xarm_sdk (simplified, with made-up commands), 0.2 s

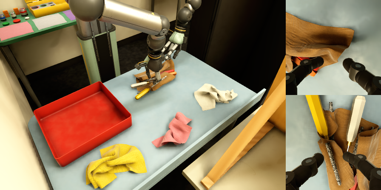R 383 44 71, -13 3 -99, -99 7 13, 30, tips 0 -24 145, 23 102 129, 0 23 146, -23 103 129. L 289 273 59, 6 -32 -95, -17 93 -32, 30, tips 0 25 145, 23 -103 129, 0 -23 146, -23 -103 129. Base. Camera 974 -440 714, -58 41 -70, 60 80 -2
right.set_servo_cartesian([382.9, 44.2, 71.4, 172.6, 0.9, -94.4])
right.set_gripper_position(199)
right.move_thumb(0.0, -24.4, 144.9)
right.move_index(23.0, 102.3, 129.4)
right.move_middle(0.0, 22.8, 146.4)
right.move_ring(-23.0, 102.8, 129.1)
left.set_servo_cartesian([288.7, 272.6, 59.3, -161.2, 0.1, -169.8])
left.set_gripper_position(203)
left.move_thumb(0.0, 24.5, 144.9)
left.move_index(23.0, -102.6, 128.9)
left.move_middle(0.0, -23.3, 146.4)
left.move_ring(-23.0, -102.6, 129.1)
base.move(0.0, 0.0, 0.0)

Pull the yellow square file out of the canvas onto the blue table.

right.set_servo_cartesian([381.3, 27.2, 81.6, 174.5, 0.4, -93.9])
right.set_gripper_position(241)
right.move_thumb(0.0, -28.4, 144.9)
right.move_index(23.0, 102.2, 129.5)
right.move_middle(0.0, 26.8, 146.4)
right.move_ring(-23.0, 102.7, 129.2)
left.set_servo_cartesian([303.3, 265.2, 72.6, -157.5, 0.2, -170.3])
left.set_gripper_position(201)
left.move_thumb(0.0, 24.4, 145.0)
left.move_index(23.0, -102.9, 128.6)
left.move_middle(0.0, -23.6, 146.2)
left.move_ring(-23.0, -102.2, 129.1)
base.move(0.0, 0.1, 0.0)
